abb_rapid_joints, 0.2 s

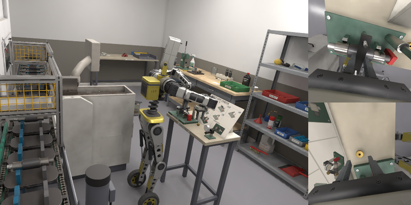R joints 77 35 -93 104 77 -83 -25, 413 -118 77, -1 -1 -100, -100 -8 1, 50. L joints 98 27 -113 108 -77 72 -100, 349 77 113, -20 -1 -98, 8 -100 0, 25. Torso joints 482. Base. Camera -808 -1735 862, 39 86 -33, 92 -38 12
T_ROB_R: MoveAbsJ [76.9,35.2,-92.8,103.9,77.4,-83.1,-24.9], vmax, fine, tool0;
T_ROB_R: g_MoveTo 49.8;
T_ROB_L: MoveAbsJ [98.1,27.3,-112.7,108.2,-76.7,71.5,-99.9], vmax, fine, tool0;
T_ROB_L: g_MoveTo 24.5;
Set_torso [482.4];
Set_base [0.0,0.0,0.0];

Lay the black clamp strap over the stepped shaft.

T_ROB_L: g_MoveTo 44.5;
Set_base [-0.1,0.0,0.0];
